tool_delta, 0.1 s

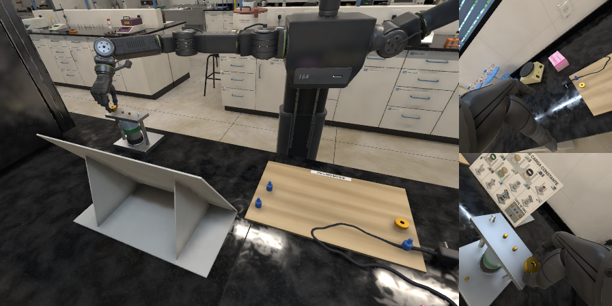R -453 362 789, 1 100 -1, -13 -1 -99, 20, tips 13 15 105, 13 58 106, 6 38 58, -9 34 52, -18 34 47. L 578 185 492, 0 100 0, 10 0 99, 81, tips 13 10 103, 18 -89 104, 3 -90 105, -11 -90 102, -24 -88 86. Base. Camera 1424, -3 60 80, 100 5 0

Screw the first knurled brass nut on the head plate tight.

R500500500500500500499t490501500i510499500m500500499r500500499l500500499 L500500500 B500500500
